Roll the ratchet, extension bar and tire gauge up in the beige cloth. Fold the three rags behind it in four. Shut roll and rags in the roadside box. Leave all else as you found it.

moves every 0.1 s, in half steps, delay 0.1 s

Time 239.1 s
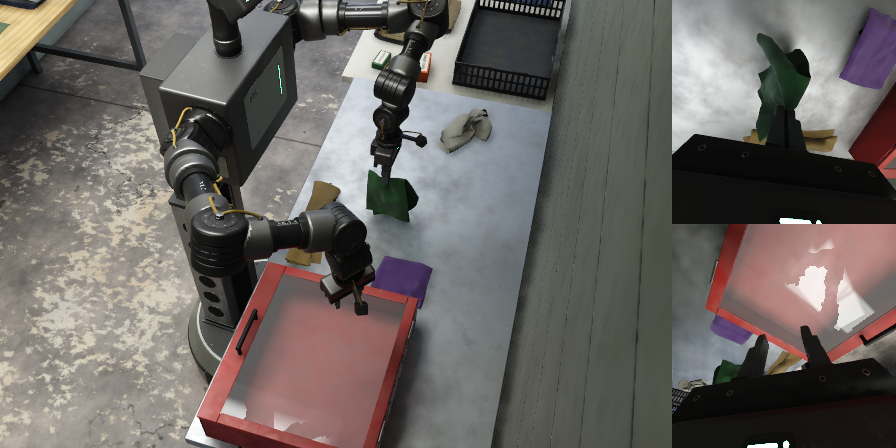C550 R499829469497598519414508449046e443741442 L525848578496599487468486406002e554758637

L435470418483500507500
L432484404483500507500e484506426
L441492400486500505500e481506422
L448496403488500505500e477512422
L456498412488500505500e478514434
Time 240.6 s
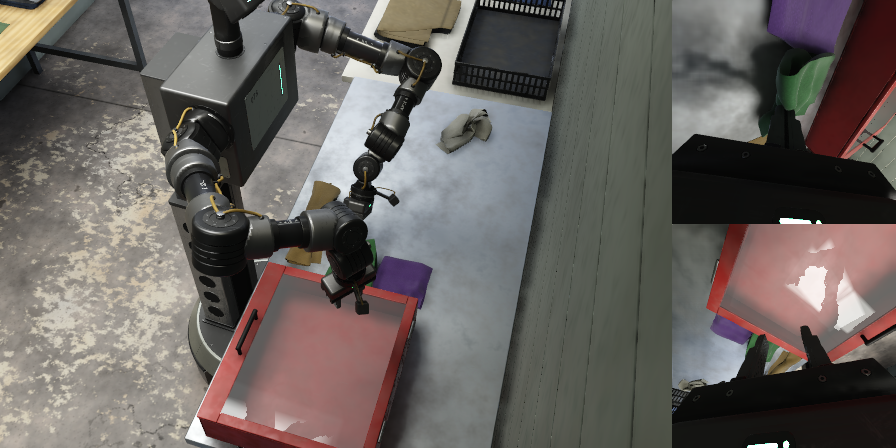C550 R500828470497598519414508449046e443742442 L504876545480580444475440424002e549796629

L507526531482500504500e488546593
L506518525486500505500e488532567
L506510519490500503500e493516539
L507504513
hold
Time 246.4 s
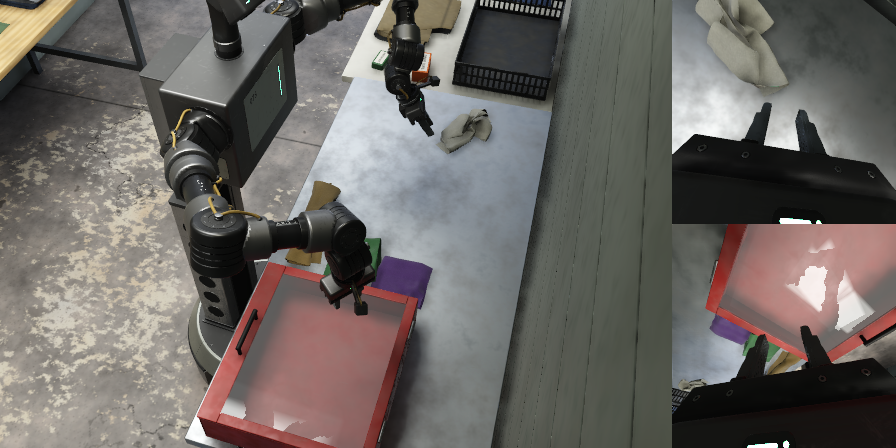C550 R499828469497598520414508449046e443741442 L565862644550586497499497400035e541770700

L514502519503496494500
L506498505
hold
L500500500
hold
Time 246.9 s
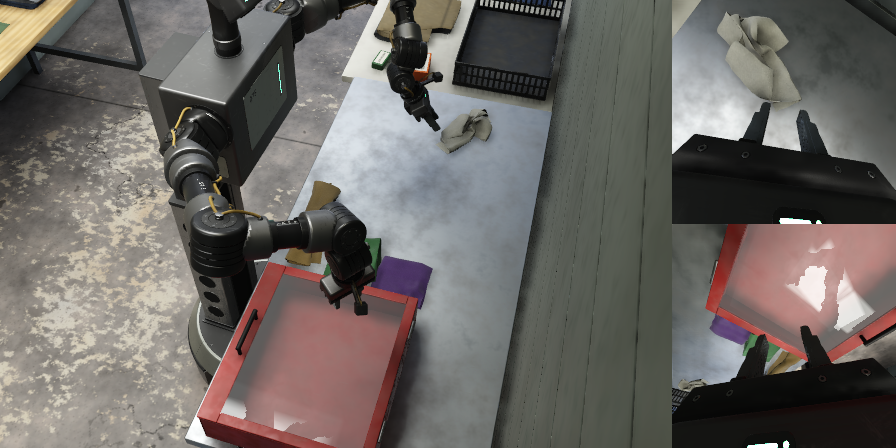C550 R499829469497598520414508449046e443741442 L569862649554584501502500400038e539772703

hold
L499500506494496499500
L497500512486490499500
L496500520480486498500
L496502524476484498497
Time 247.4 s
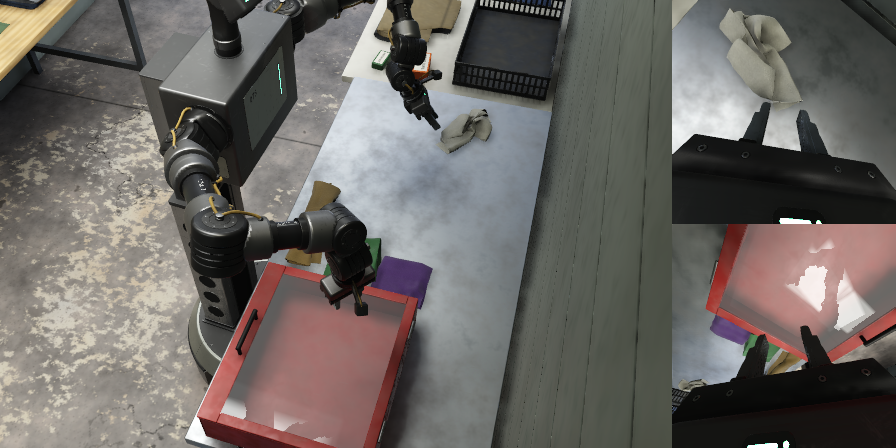C550 R499829469497598520414508449046e443741442 L569862651555584498507493400038e536772707

L498504528472482498500
L500502528472480498500
L502502526472480496500
L502504524472480496500
L504504526472480498500
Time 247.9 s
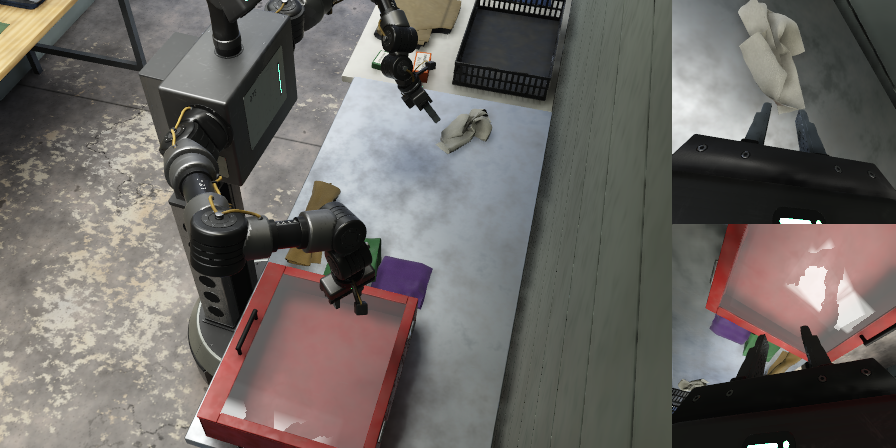C550 R499828469497598520414508449046e443741442 L569863658558581488523470408035e521775722

L504504528472482498500
L506504529472482498500
L506506527472482498497
L509508529470482499500
L513510533470484501500
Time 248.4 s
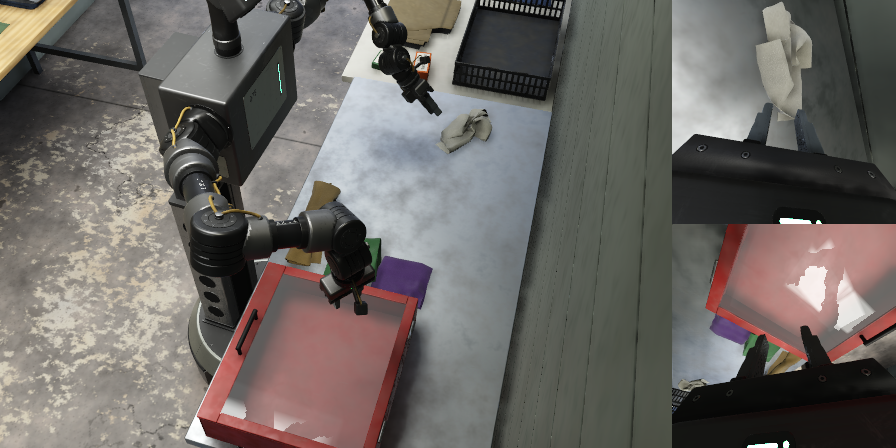C550 R499828469497598520414508449046e443741442 L571865665562576479538448423032e509776731

L515512537470486501500
L515516539470488503500
L515518539467488505500
L514520541467488505497
L515520539472490504500
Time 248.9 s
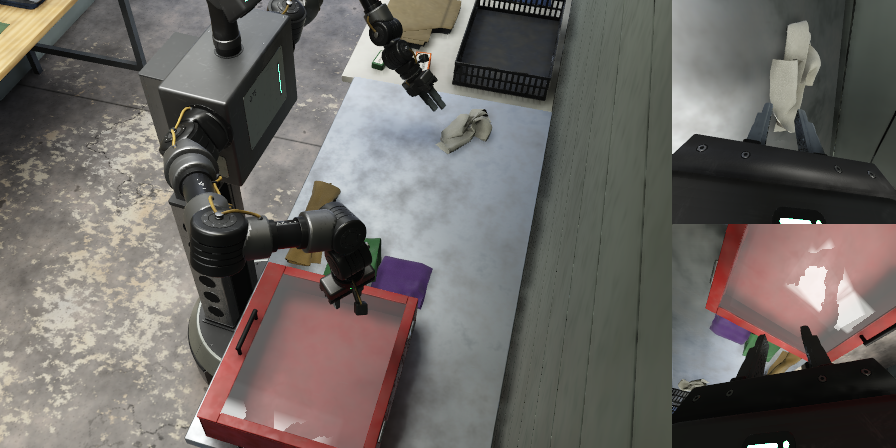C550 R499828469497598520414508449046e443741442 L575869675563570466548431446032e503776734

L515518535476492504497
L512516527480492502500
L508512519486494503500
L505506508492498501500
hold
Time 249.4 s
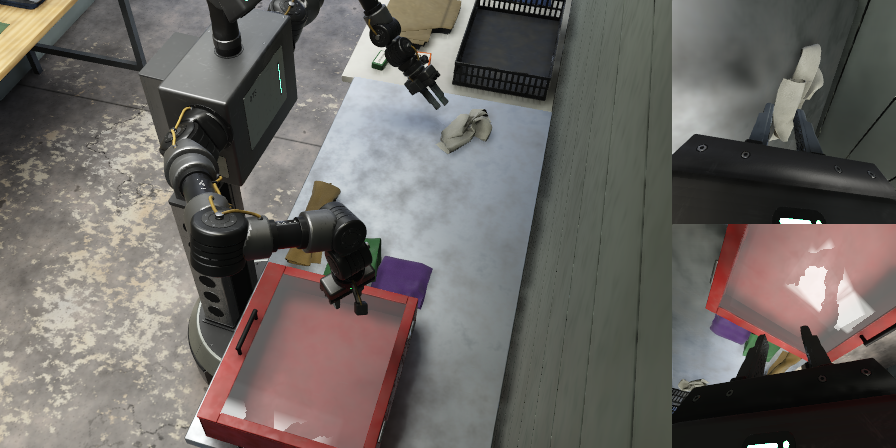C550 R499828469497598519414508449046e443741442 L578873682563565457553424463029e503777734

hold
hold
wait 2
L500500498500498500500
hold
hold
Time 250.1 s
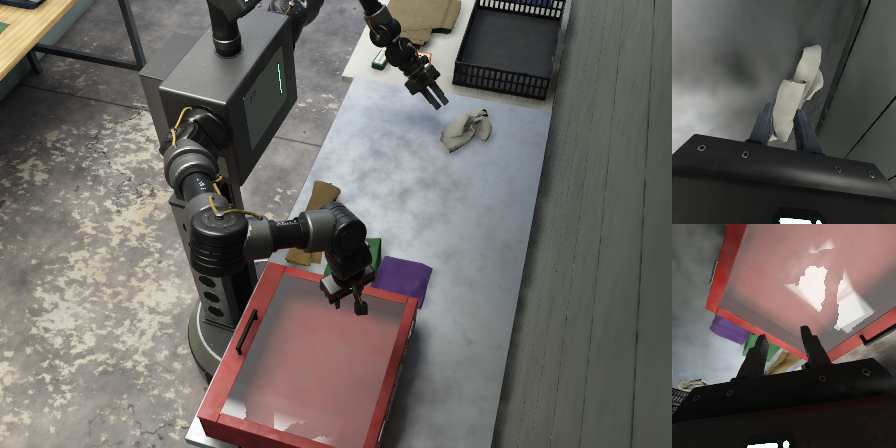C550 R499828469497598519414508449046e443741442 L578873682563564457553424464029e503778734

hold
L500500500506508499500
L502500500512514495503
L502500498517520493500
L502500496521524492500
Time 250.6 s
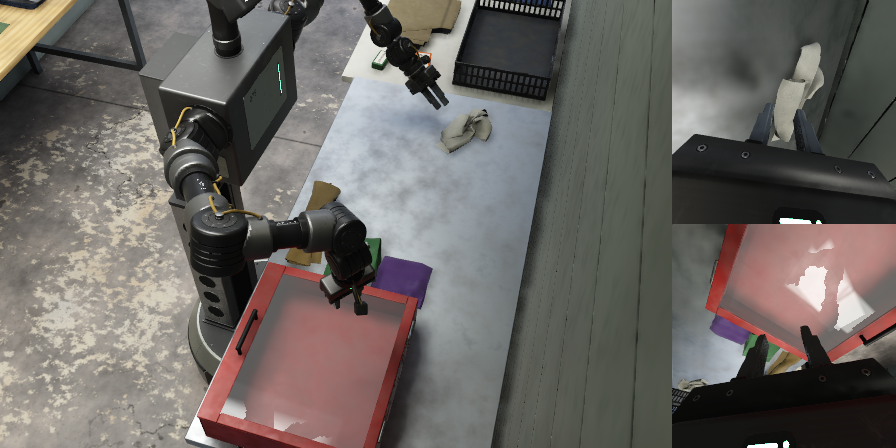C550 R499828469497598519414508449046e443741442 L578873682562565457550424458029e503777734

L504500496523528492500
L504500498525528492500
L504500498523528492500
L504500496523526492500
L504500496523526492500
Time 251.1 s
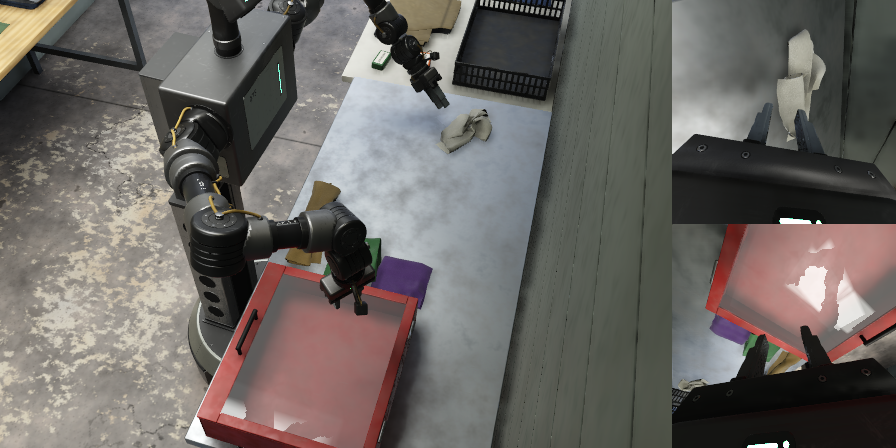C550 R499829469497598519414508449046e443741442 L579873681557570456532432434032e504777733

L504500496523526492500
L506500497523528492500
L506500497525528492503
L506500497525528492500
L506502497523528492500
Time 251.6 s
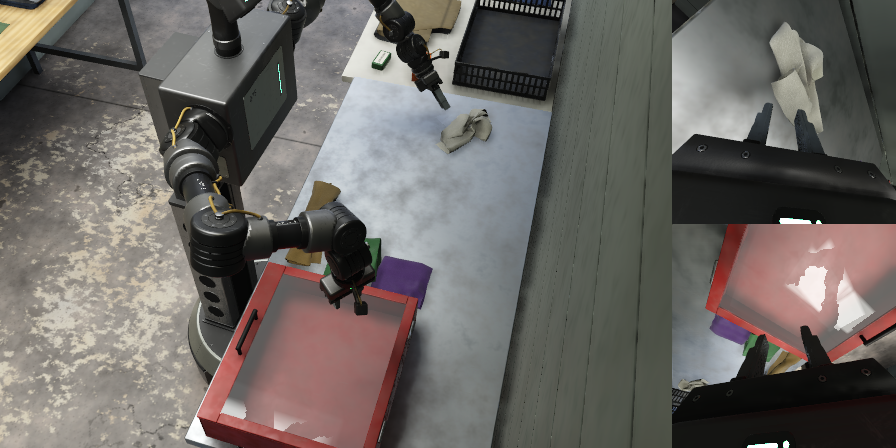C550 R499828469497598519414508449046e443741442 L581873681552575458508447415033e506777732

L507502495521528492500
L508502495519530494500
L508504495519530494500
L509506493519530494500
L507506493519530494500
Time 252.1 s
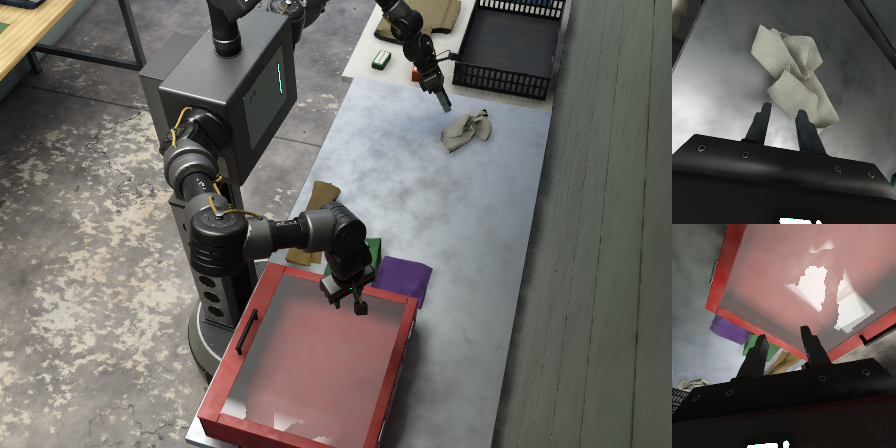C550 R499828469497598519414508449046e443741442 L583874679546579459481464409035e509777730

L509506493519530492500
L511508493519530492500
L511510493519532494503
L511510493519532494500
L511510491519530494500
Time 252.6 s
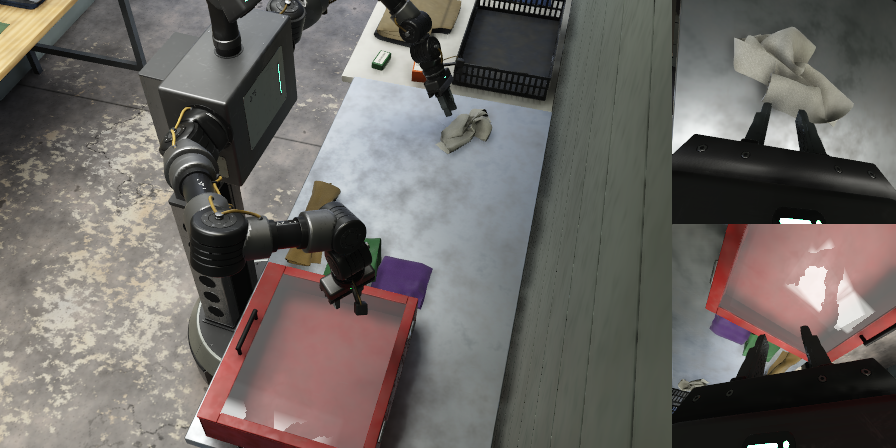C550 R499828469497598519414508449046e443741442 L585876677540583461453482413035e514778727

L511508491519528494500
L511508493517526493500
L508506495512520495500
L504504496508514497500
L502502498
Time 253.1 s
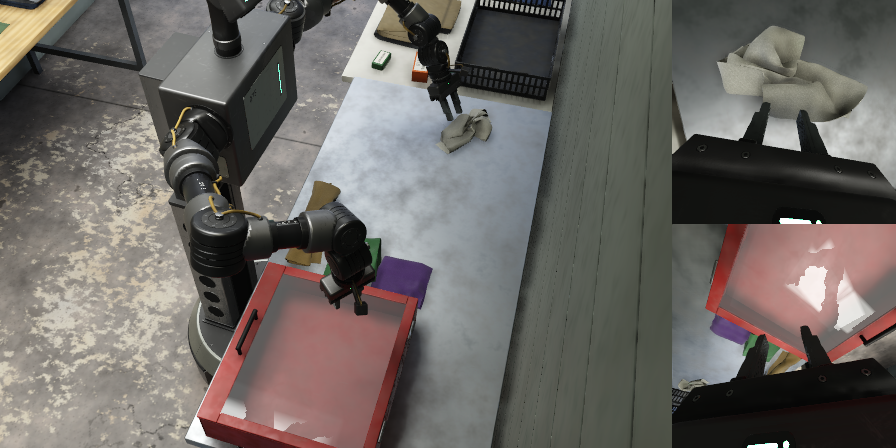C550 R499829469497598520414508449046e443741442 L588878675536586464433498426038e520779723

hold
L500500500
hold
R500500502
R505502516502502500500 L500504498
R509502535504504498497 L502510498
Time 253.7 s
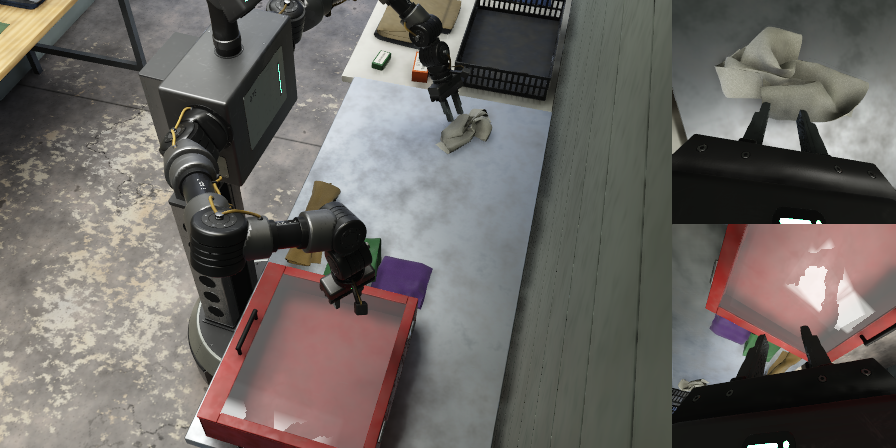C550 R499829469497598520414508449046e443741442 L588879675536587465431499428038e520779722

R513504553506508499500 L504516496e511502491
R518506566508510499500 L506518497e515502487
R520508572510510497500 L504518496
R520508572510510497500 L502518498
R518508572510512497500 L500514500
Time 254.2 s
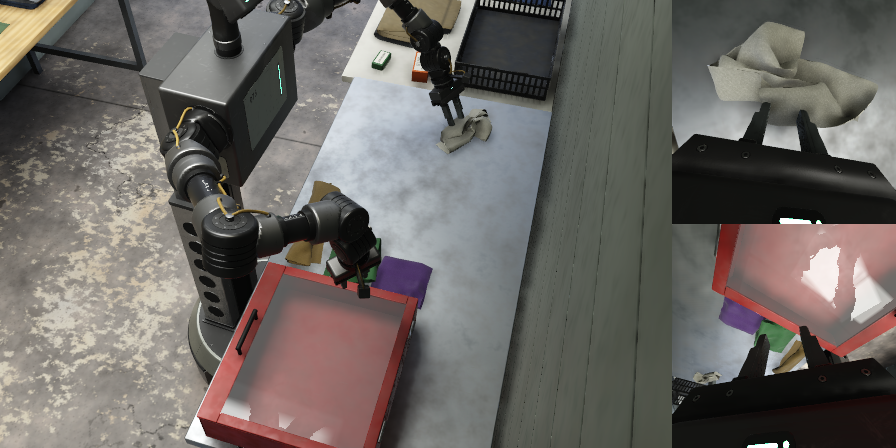C550 R504830485501597526411513456043e448744443 L589883674536587465430499428038e523780720

R520508572510512497500e525510508 L498508500502500500495
R520510572510512497497e527510510
R520510572510510497500e527512510 L498508500500500500490
R520510574512510497500
R520510572512512497500 L498508502500500502495
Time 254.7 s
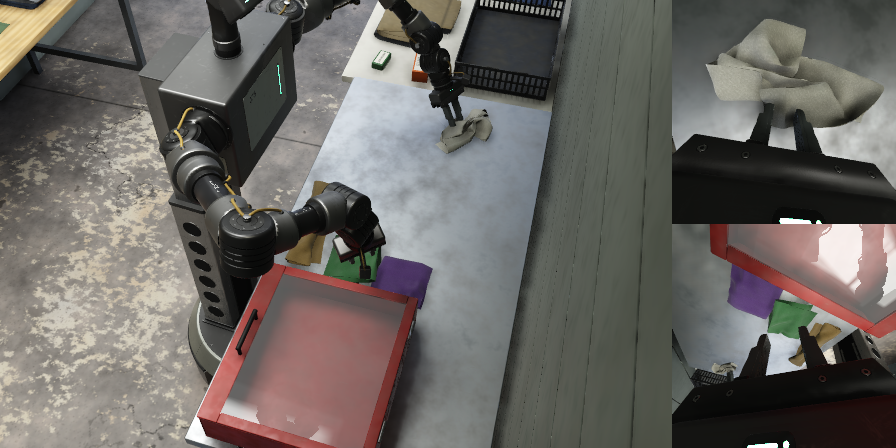C550 R509833504507594534407518467040e455747446 L589884674537586465431501428028e523781719

R520510570516512497500
R520510570520512498500 L498508500500500502495
R520510568522512500500
R520512568520514500497 L498508500500500502496
R520512568520514500500e523532510
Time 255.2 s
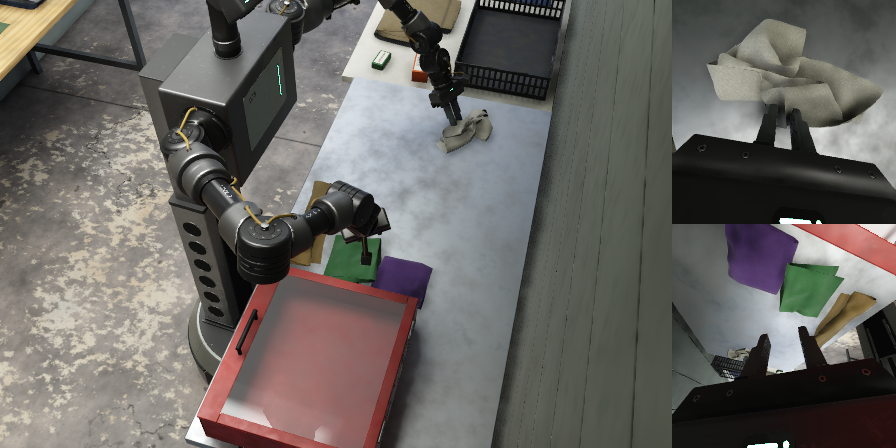C550 R514836522512587548405524481040e462755448 L589884674537586465431500428015e523781720

R518512568522512500500e521534510 L498508500500502502495
R518514568522512500500
R518514566520512498500 L498508500502500502497
R519514560520512498500
R515512554518512500500
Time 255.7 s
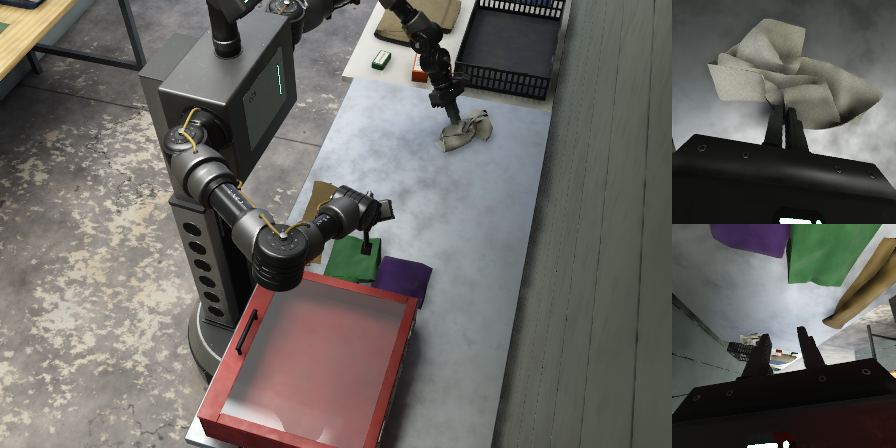C550 R519839540519577561404526497037e468765451 L589884674536587465431500428006e524781719

R512510543514510499500
R509506531510506499500
R507504517
hold
R502500500
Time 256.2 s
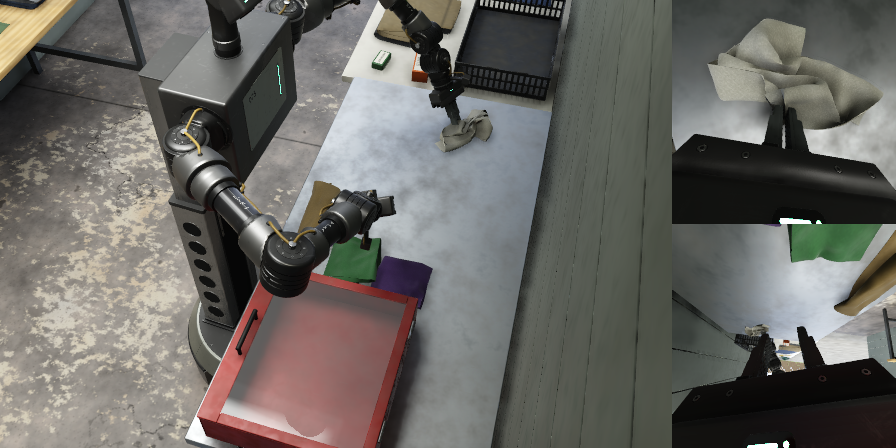C550 R521841548523571567404527505037e471773453 L589884674536587465431500428006e524781719

hold
L498504502
L496486502
L494462501502500504495
L496434502504500504500
L494414499
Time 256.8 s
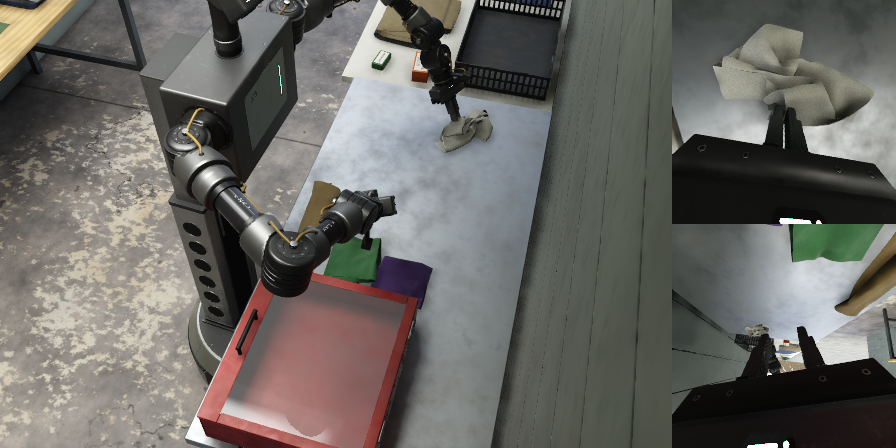C550 R522841548523571567404526505037e471773453 L589879674535588466431500428004e522779721

L494404495504498502500
L495404492504498504500
L495406488504498504500
L495408486504498504500
L494408481504498504500
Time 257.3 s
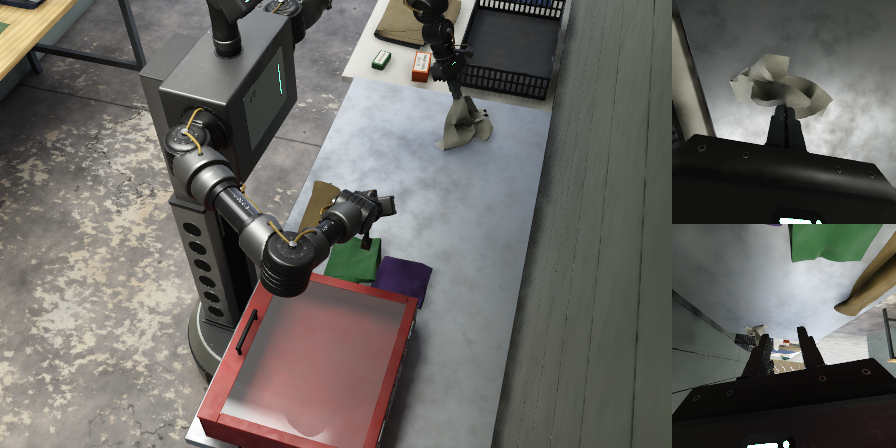C550 R521841548523571567404527505037e471773453 L587855673533589469432500427002e516771726

L492408479502498504500
L492408477502496502500e502470496
L492410477502496502500e507466493
L490410473504498504500
L489412471504498504500
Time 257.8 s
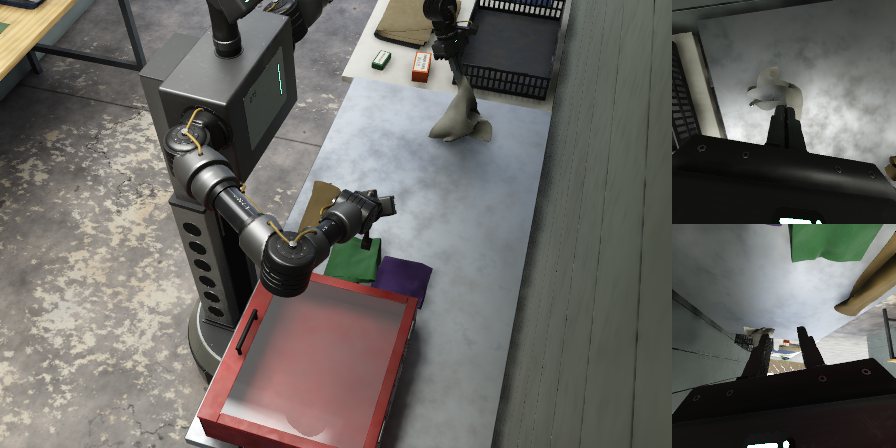C550 R521841548523571567404527505037e471773453 L585831667532590472434500425002e516764726

L487412465504496504500
L486416459504496504500
L482420452e523444470
L480422448502496504500e517426467
L479424444502496504500e513416463
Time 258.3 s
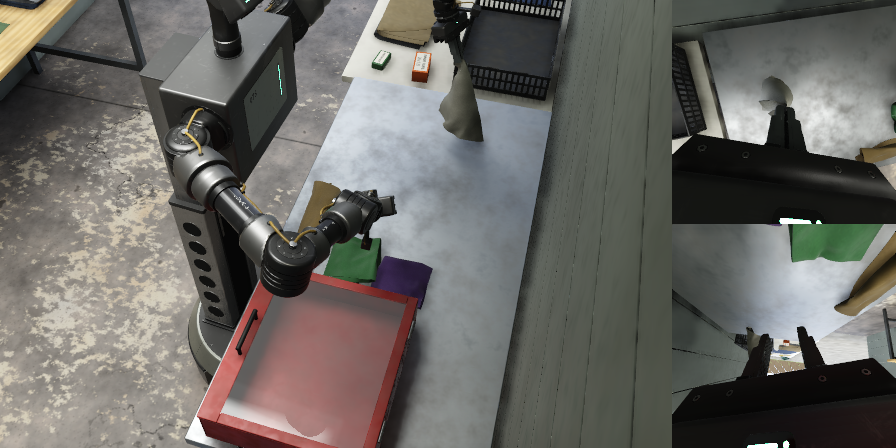C550 R521841548523571567404527505037e471773453 L581809657530592475436500423002e521754721

L477428440504496504500e512414457
L475434438504496504500e508416455
L474440433502496504500e507420448
L472450429502496504500e511432445
L473458423502496504500e517442439
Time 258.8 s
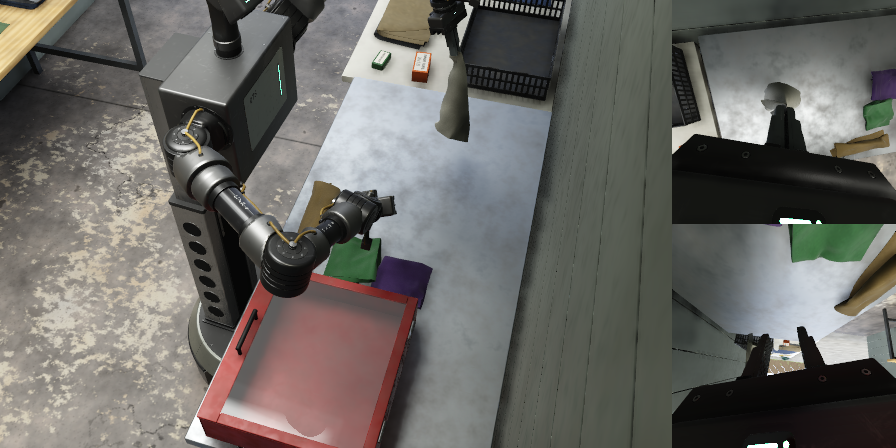C550 R521841548523571567404527505037e471773453 L574792641528594478439500421002e524732709

L473468417502494502500e518446433
L471476415502494502500e510440429
L471482419502496504500e506444428
L474484427502496504500
L481490442
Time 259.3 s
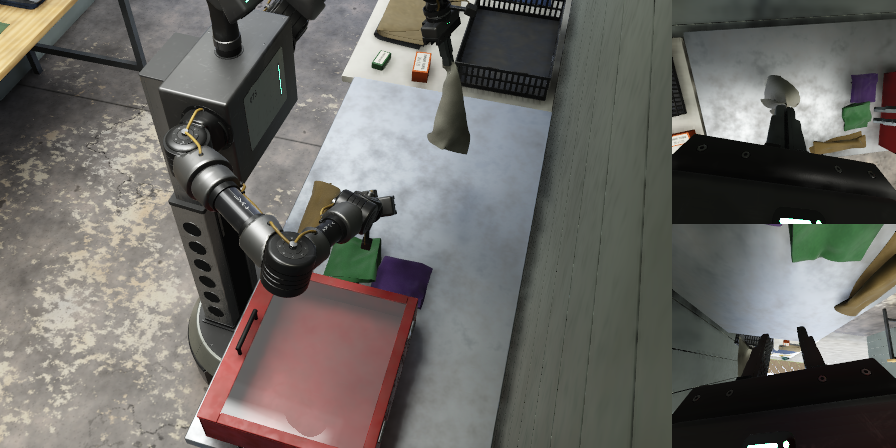C550 R521841548523571567404527505037e471773453 L567784620526595482443500418002e527716691

L487496461500498500500
L494500481500498500500
L499500494
hold
hold
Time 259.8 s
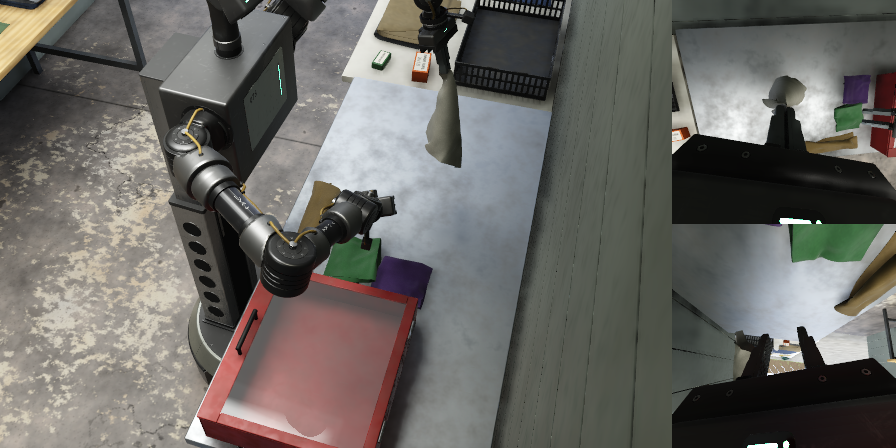C550 R521841548523571567404527505037e471773453 L565784612526595483444500417002e528712683

hold
hold
hold
hold
hold
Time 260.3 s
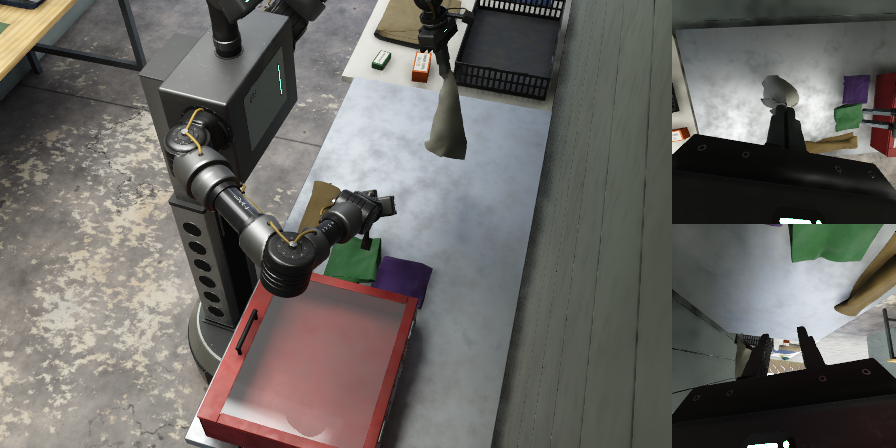C550 R521841548523571567404527505037e471773453 L565784612526595483444500417002e528712683

hold
hold
hold
hold
hold
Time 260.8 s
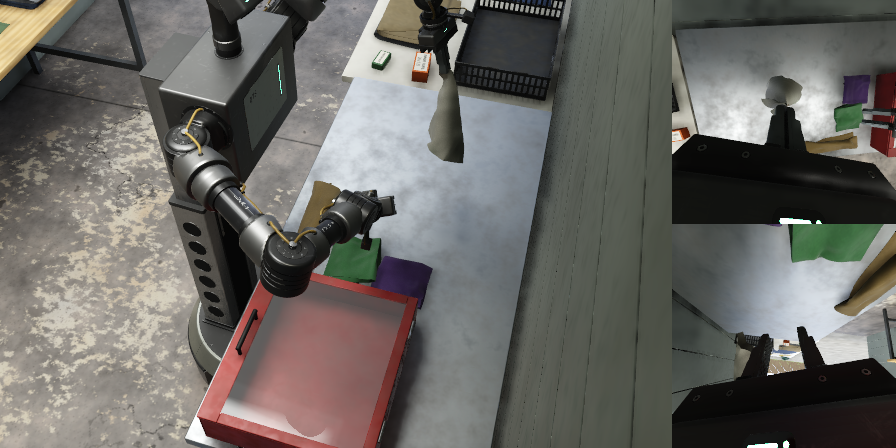C550 R521841548523571567404527505037e471773453 L565784612526595483444500417002e529712683

hold
hold
hold
hold
hold
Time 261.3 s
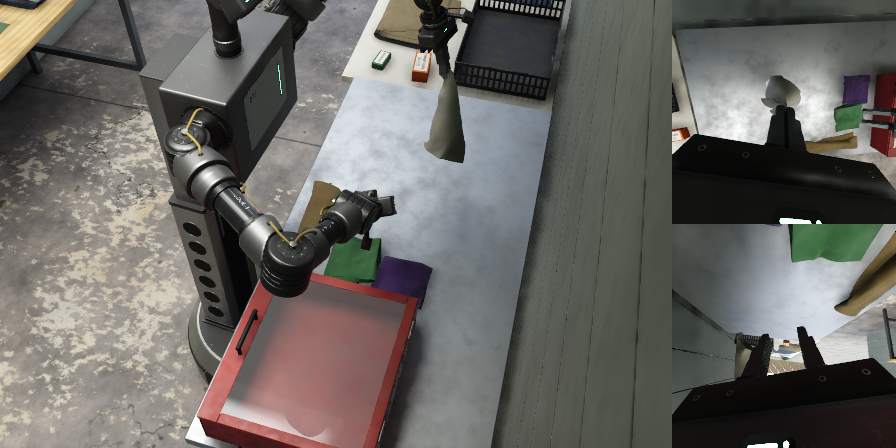C550 R521841548523571567404527505037e471773453 L565784612526595483444500417002e529712683

hold
hold
hold
hold
hold
